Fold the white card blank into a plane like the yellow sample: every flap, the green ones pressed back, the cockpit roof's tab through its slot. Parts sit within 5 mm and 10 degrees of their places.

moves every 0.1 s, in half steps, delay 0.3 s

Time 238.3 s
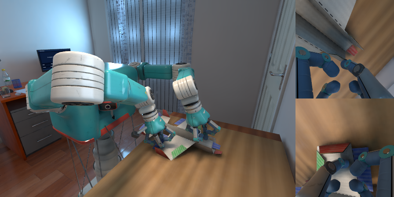C520 R513600374533594490517504598005t500501622i519500591m500519591r480500591e468519320 L556589371540592495557480580006t500500623i520500591m500480591r481500591e545540445

Rt500497503 L506510506496502502500
L504504504498500502500
Rt500496503 L502500502
hold
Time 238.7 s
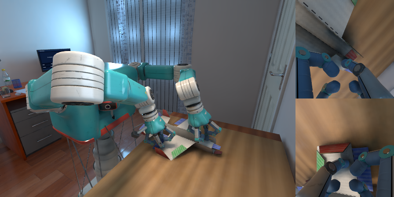C520 R513600374533594490517504598005t500501622i519500591m500519591r480500591e468519320 L558592373538592492558483579007t500501624i520500591m500480591r481500591e547542449

Lt500499500
hold
Rt500495503
Lt500499499
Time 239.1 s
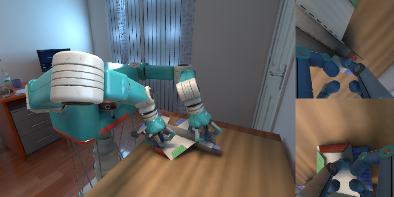C520 R513600375533594490517504598005t500501623i519500591m500519591r480500591e468519320 L558592373538592491558484580008t500501624i520500591m500480591r481500591e548542449

hold
hold
Rt500495502
Rt500494502
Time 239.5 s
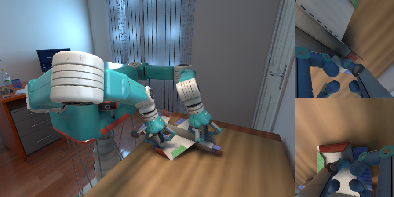C520 R513600375533594490517504598005t500501623i519500591m500519591r480500591e468519320 L558592373538592491558484580006t500500623i520500591m500480591r481500591e547542449

L502498498
hold
L502498500
Rt500496503
